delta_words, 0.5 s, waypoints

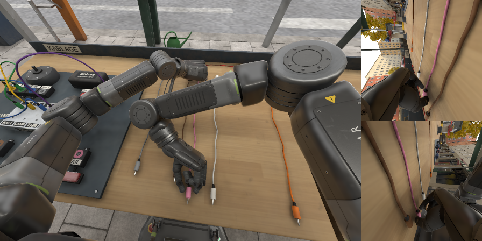R 15 403 64, -4 67 -74, 100 -4 -9, 10, tips 15 29 125, 15 64 125, 6 44 74, -10 40 66, -22 39 60. L 71 403 513, 16 66 73, -98 4 19, 10, tips 15 -29 124, 15 -65 126, 6 -43 74, -10 -40 66, -22 -40 59. Base. Camera 418, -2 82 57, 100 2 0

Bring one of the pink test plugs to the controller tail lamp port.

R down 7 tipaway 0 close 1t501502500i499500500m500500500r500500500l501500500 L down 9 open 1t501500501i500502500m500500500l500500500 B500500500
